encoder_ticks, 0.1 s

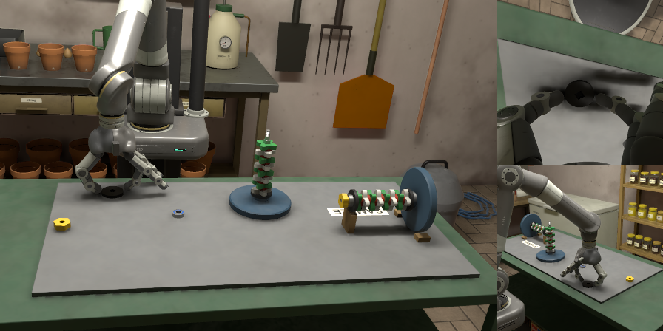R joints 3 10 -11 120 -13 60 -133, 481 -98 26, 0 0 -100, -20 98 0, 55, tips 0 -40 163, 30 125 157, 0 37 165, -30 125 157. Torso joints 620. Base. Camera 1807 -28 713, -89 19 -41, 16 98 9
2087,2159,1927,3409,1896,2725,531,55,0,-40,163,30,125,157,0,37,165,-30,125,157,620,0,0,2048

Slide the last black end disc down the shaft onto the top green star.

2088,2163,1928,3414,1901,2713,532,47,0,-36,161,30,121,160,0,32,164,-30,120,161,620,0,0,2048
